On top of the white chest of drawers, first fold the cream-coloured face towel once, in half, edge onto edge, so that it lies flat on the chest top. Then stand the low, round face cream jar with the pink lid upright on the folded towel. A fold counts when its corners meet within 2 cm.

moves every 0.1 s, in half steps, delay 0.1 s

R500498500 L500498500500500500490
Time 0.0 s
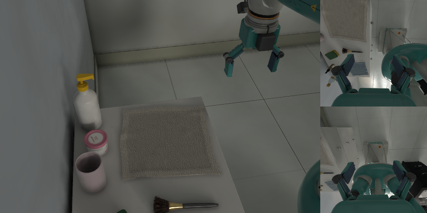C544 R634621456500600500599500515096e688568409 L554620406500600500599500515096e581563340

L496512511
L489536528500502500481
L482558545500504500500
R500498500 L477570553500504500490
L475574557500504500500
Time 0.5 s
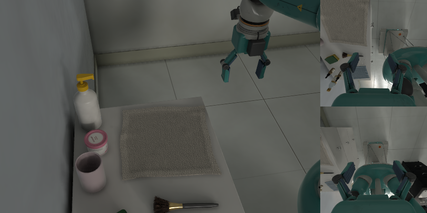C544 R634621456500600500599500514096e688568409 L551629413500600500599500513075e579562345

L474576559502504501485
L475576560
L475576560502504501485
L475576560
L474576559502504501487
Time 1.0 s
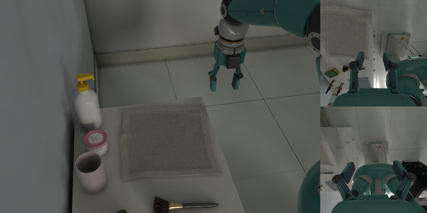C544 R634621456500600500599500514096e688568409 L545650429501600499600499509047e570565365

L475576560
L474576561502504501500
L477568553
L480554544502504501500
L488536530
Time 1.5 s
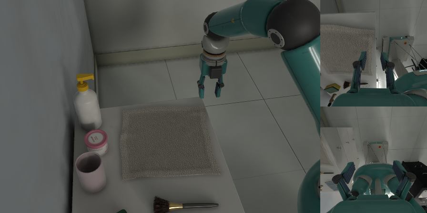C544 R633621456500600500599500514096e688568409 L538671445501600500600499506038e560577387

L493520517
L496506507
hold
L500498500
hold
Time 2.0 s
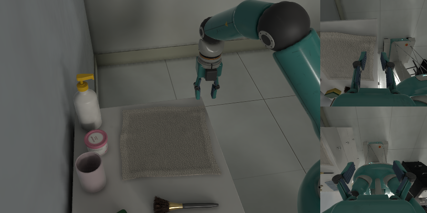C544 R634621456500600500599500514096e688568409 L537674448500600500600500506038e559579389

hold
hold
L501496498
L501494498
hold
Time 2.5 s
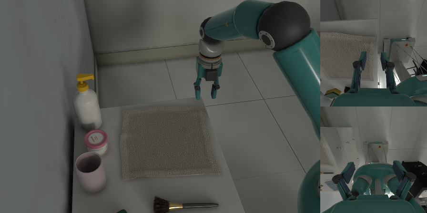C544 R634621456500600500599500514096e688568409 L537674447500600500600500506038e559579389

hold
L498502499
L495524497
L492550493
L492570493
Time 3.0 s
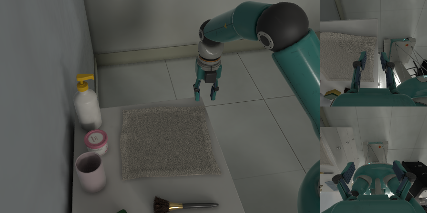C544 R634621456500600500599500514096e688568409 L536678447500600500600500506038e559580390

L495572497
L497560498
L499540497
L499518497
L501504498
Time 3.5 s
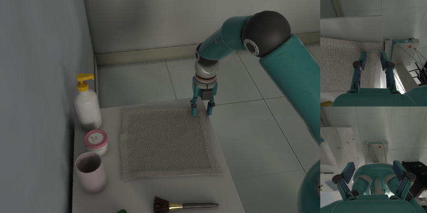C544 R634621456500600500599500514096e688568409 L535693447500600500600500506038e554588395

hold
hold
L494500499500500500487
L488502498500500500474
L485502498
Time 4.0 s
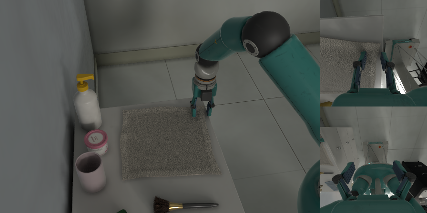C544 R634621456500600500599500514096e688568409 L534694446500600500600500506038e554588396

L485500498500500500462
L487502499
L489504499
hold
L497502498
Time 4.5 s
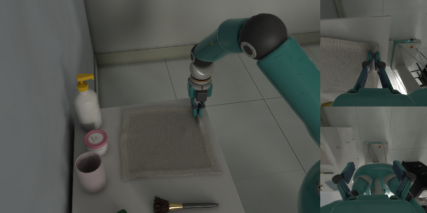C544 R634621456500600500599500514096e688568409 L531694446500600500600500506004e552589395

L498500499
L497494498
L489476499
L478452499503500499500
L467432497504500500500
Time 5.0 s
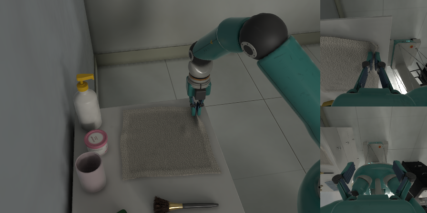C544 R634621456500600500599500514096e688568409 L529689446500600501600500506004e553587394

L458424493506500501500
L448428487509500500500
L436436482509500500500
L425452483509500500500
L420468487509500500500
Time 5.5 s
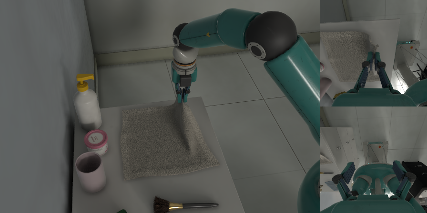C544 R634621456500600500599500514096e688568409 L514672443499600508600500506004e552583386

L424482492509500500500
L437490494506500501500
L463496497
hold
hold
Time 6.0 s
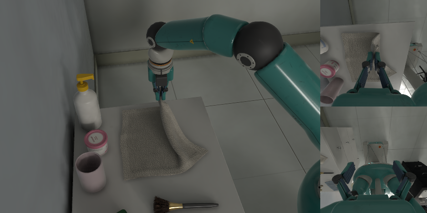C544 R634621456500600500599500514096e688568409 L500670442499599513600500506004e547588386

L501496498
hold
hold
hold
L476508502504498500500
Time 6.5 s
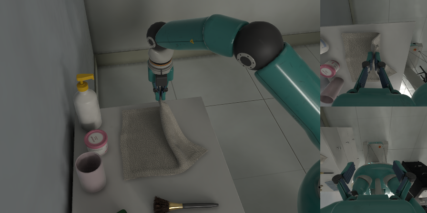C544 R634621456500600500599500514096e688568409 L500670442499599513600500506004e548587386

L448522507507498499500
L426536509507498499500
L421546510508498502500
L426556509508500502500
L437562506506500501500
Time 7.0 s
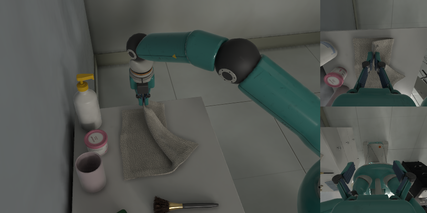C544 R634621456500600500599500514096e688568409 L483680445499598519600500507004e538604391

L458558501
L478546499
L492524498
hold
hold
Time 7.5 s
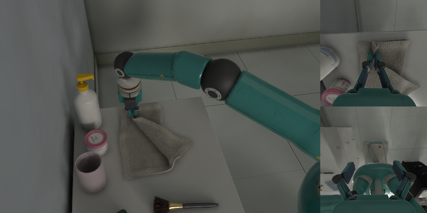C544 R634621456500600500599500514096e688568409 L477691445499598520600500507004e534614393

hold
hold
L500496500500500500516
L501494498500500500536
L501490498
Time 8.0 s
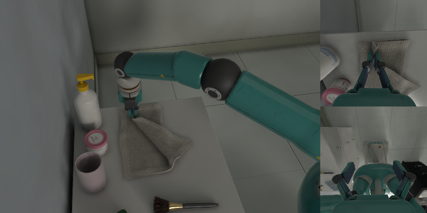C544 R634621456500600500599500514096e688568409 L477690445499598520600500507008e534614393

L500482496
L503456490498496499500
L512434484497492498500
L537428471495484497500
L564440456492476498500
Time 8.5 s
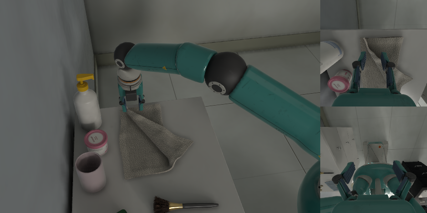C544 R633621456500600500599500514096e688568409 L479680442498598518599500511040e536608391

L583464446490472497500
L593486445490472497500
L596500444490472494500
L596502444490472494500
L599502443490472494500
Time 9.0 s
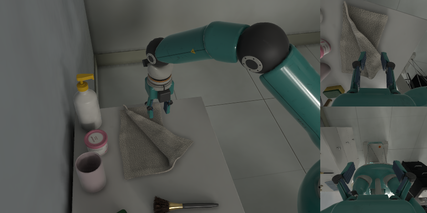C544 R634621456500600500599500514096e687568409 L504675427497600509592499539040e550581377

L596500444490472494500
L582500452491474495500
L564500465491476495500
L541500477493484496500
L522500485495492497500
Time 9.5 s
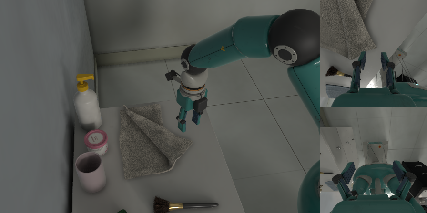C544 R634621456500600500599500514096e688568409 L523675416499600501582500558040e559573370

L510500494498496499500
hold
L500498500
hold
L498502499
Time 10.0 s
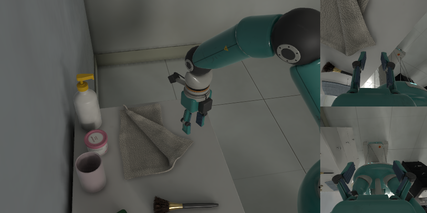C544 R634621456500600500599500514096e688568409 L524675415500600500581500559040e559573370

L498524503
L498548508
L499566511
L498570508
L501556503
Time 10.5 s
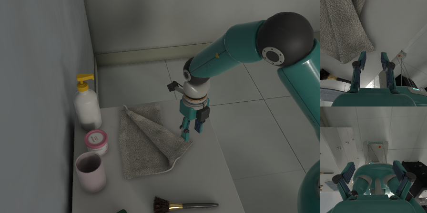C544 R634621456500600500599500514096e688568409 L524689417500600500581500559040e553579376

L500538500
L500518500
hold
hold
hold
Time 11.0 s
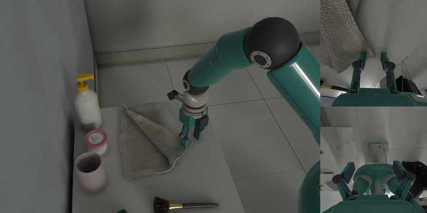C544 R634621456500600500599500514096e688568409 L524694417499600500581501559040e551581378

L496502495501500498487
L491500492501500498473
L485500489
L486500488500500500461
L488502489
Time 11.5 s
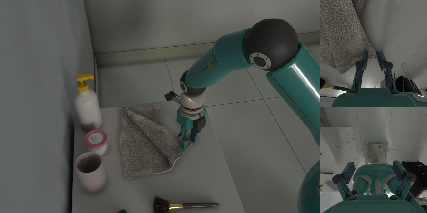C544 R634621456500600500599500514096e688568409 L521694415499600500580501559018e550581377

L491502492
L494504494
hold
L497504498
L497500498
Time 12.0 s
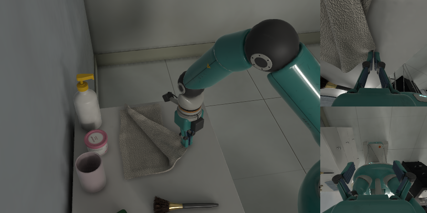C544 R634621456500600500599500514096e688568409 L520693414499600500581500559003e550581376

L494482494
L489458491
L482436487
L474422481500502500500
L460426473
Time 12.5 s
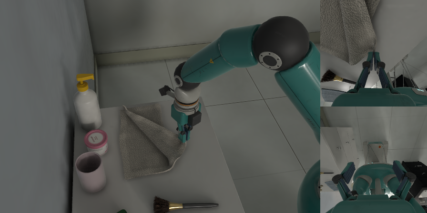C544 R634621456500600500599500514096e688568409 L516681412500600500581500559002e554576371

L448438466
L440454459
L435466456500502500500
L439480458
L451490465
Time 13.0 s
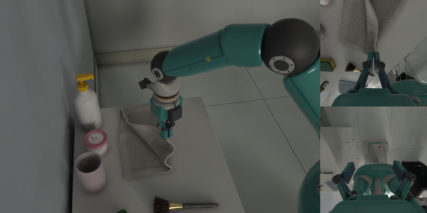C544 R634621456500600500599500514096e688568409 L502670403500600501582499558002e554576367

L472496480
L491498492
L498498499
hold
hold
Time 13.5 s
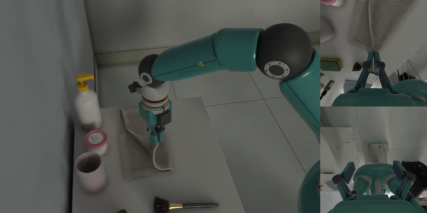C544 R634621456500600500599500514096e688568409 L497670399500600500582500558002e551577367

hold
hold
hold
hold
L478506485
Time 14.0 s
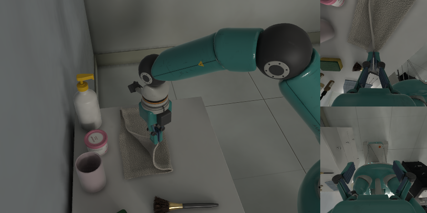C544 R634621456500600500599500514096e688568409 L497670399500600500582500558002e551577367

L455516470500502500500
L440532459
L438546456
L445558462
L457566471
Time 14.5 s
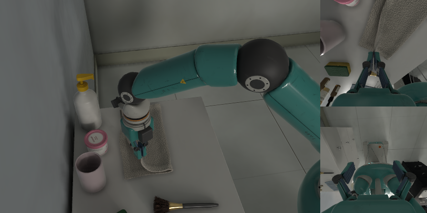C544 R634621456500600500599500514096e688568409 L483680390501600501582499557002e541587366

L471560482
L483546486
L492522493
hold
hold
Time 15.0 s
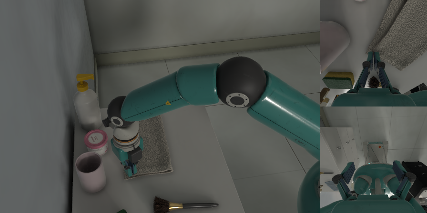C544 R634621456500600500599500514096e688568409 L478690387500600501582500557002e536594367

L500496500499500502518
L500494500500500500538
L500490500
L500484500500500500500
L501468498499498502500
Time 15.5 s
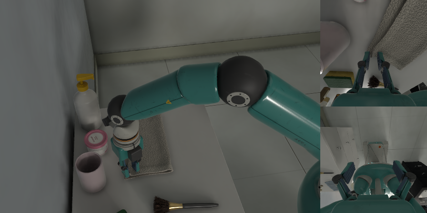C544 R634621456500600500599500514096e688568409 L478689387500600500582500557034e537593367

L501452498501494503509
L499434502505484507500
L495426504507474511512
L487424515509468512500
L477432528509466512518
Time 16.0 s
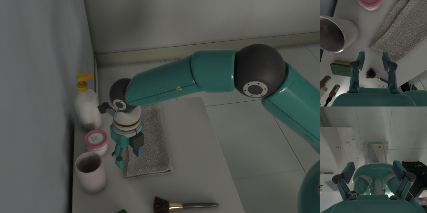C544 R634621456500600500599500514096e688568409 L477672389492600504571503570055e544585364

L465450542509466512500
L454468552509468512518
L449482558508468514500
L448490560508468514518
L450500559508466514500
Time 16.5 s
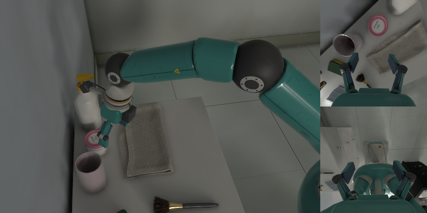C544 R634621456500600500599500514096e688568409 L466664402479597507546503589083e541588370

L453510554508468514500
L467522539508470514500
L481528521507474511500
L491520508507482508500
L495510504504490505500
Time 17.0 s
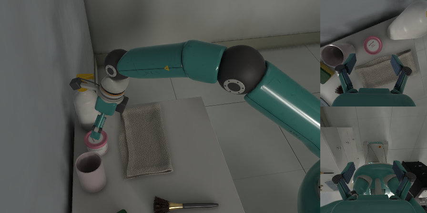C544 R634621456500600500599500514096e688568409 L458670412467594507522500597089e538594376

L499504502
hold
hold
hold
L492524498
L482554499
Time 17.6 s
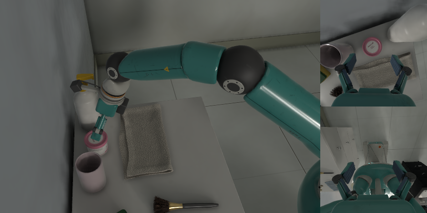C544 R634621456500600500599500514096e688568409 L458671412467594507521500598089e538594376

L476574502
L475572504
L480560503
L483542502
L491522500
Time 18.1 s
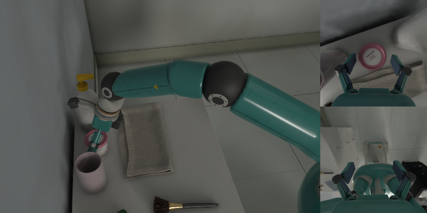C544 R634621456500600500599500514096e688568409 L452689413467594507521500598089e531608379

hold
hold
hold
L500496500500500500476
hold
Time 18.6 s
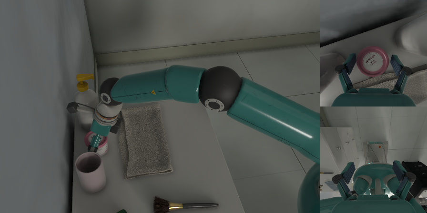C544 R634621456500600500599500514096e688568409 L451691413467594507521500598089e531609379

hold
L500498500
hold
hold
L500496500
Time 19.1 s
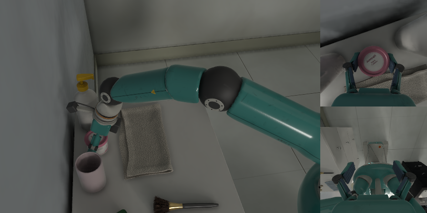C544 R634621456500600500599500514096e688568409 L451690413467594507521500598070e531609379

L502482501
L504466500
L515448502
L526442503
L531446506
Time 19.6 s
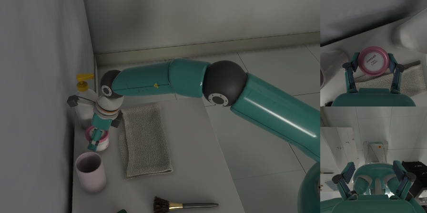C544 R633621456500600500599500514096e688568409 L454682413466594507521500598071e534602378

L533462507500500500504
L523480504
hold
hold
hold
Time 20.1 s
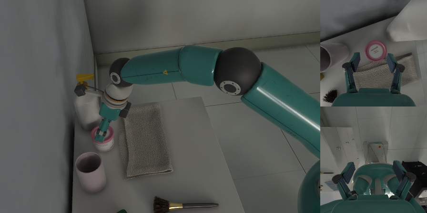C544 R633621456500600500599500514096e688568409 L459677414466594507521500598071e537597377

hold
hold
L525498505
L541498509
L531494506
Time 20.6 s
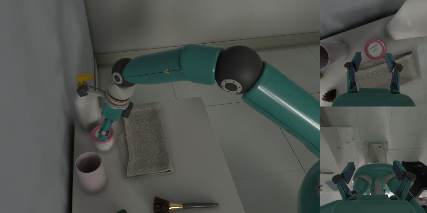C544 R633621456500600500599500514096e688568409 L463677415466594507521500598065e539593377

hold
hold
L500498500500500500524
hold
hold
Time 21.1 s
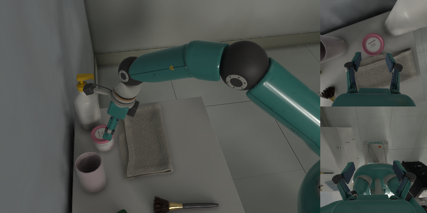C544 R634621456500600500599500514096e688568409 L464677416466594507521500598066e540592377

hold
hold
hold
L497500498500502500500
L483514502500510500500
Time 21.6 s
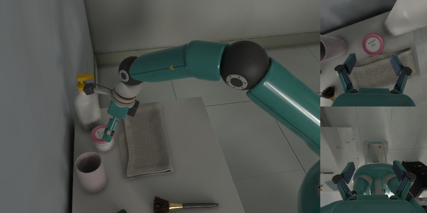C544 R634621456500600500599500514096e688568409 L464677416466594507521500598089e540593377

L469530506500520500500
L466546508500524500500
L472554509500520500500
L480550507500512500500
L486538504
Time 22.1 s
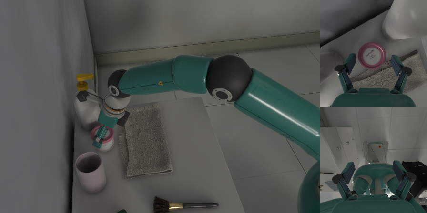C544 R634621456500600500599500514096e688568409 L457689418468594512537500593089e533604379

L493518501
L498504499
hold
hold
L500498500500500500475
hold
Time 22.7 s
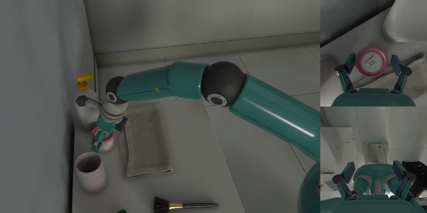C544 R634621456500600500599500514096e688568409 L456691418468594512537500593089e532607380

hold
hold
hold
hold
L501494498
L501480498500500500494
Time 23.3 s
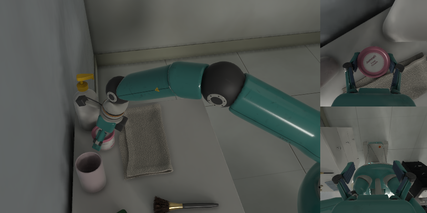C544 R634621456500600500599500514096e688568409 L456691418468594512537500593069e532606380

L503464499
L513448501
L527444501
L533448503
L535460504
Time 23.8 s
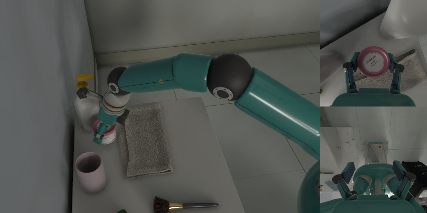C544 R633621456500600500599500514096e688568409 L459681418468594512537500593069e537597378

L522478501
hold
L501496498
hold
hold
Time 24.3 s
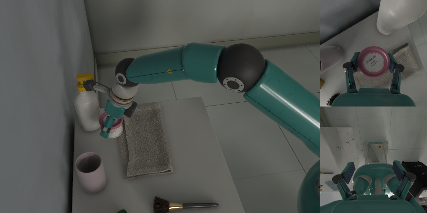C544 R633621456500600500599500514096e688568409 L463678419468594512537500593069e539594377

hold
hold
L529496502
L559496506
L581496507
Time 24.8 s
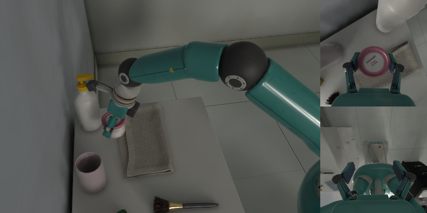C544 R633621456500600500599500514096e688568409 L469678419468594512537500593069e541590376

L588504506
L576528504
L554550503501500498500
L527554501
L509540500
